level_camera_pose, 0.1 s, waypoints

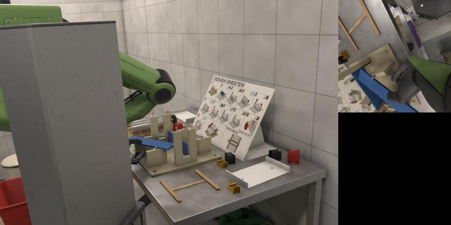R -140 453 1082, 66 5 75, 11 98 -17, 28, tips 15 25 124, 21 68 125, 4 69 125, -13 68 122. Base. Camera 533, -2 28 96, 100 6 0
R465613521566505575511598483028t500500500i500500500m500500500r500500500 B500500500

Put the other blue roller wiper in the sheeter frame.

R470613528566505575511598484028
